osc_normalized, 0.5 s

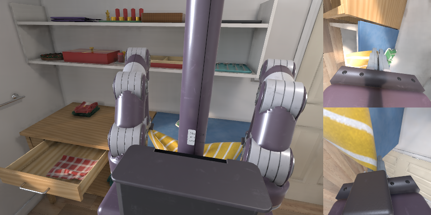R 485 -282 982, 73 -16 -66, 68 7 73, 6. L 484 271 995, 73 14 -67, 68 -6 73, 6. Base. Camera -353 -7 1537, 88 20 -42, 23 -97 1

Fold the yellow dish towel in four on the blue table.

[-0.022, -0.010, 0.008, 0.002, -0.004, 0.000, 1.00, -0.024, -0.010, 0.014, 0.002, -0.005, 0.000, 0.85, 0.164, 0.067, 0.000]
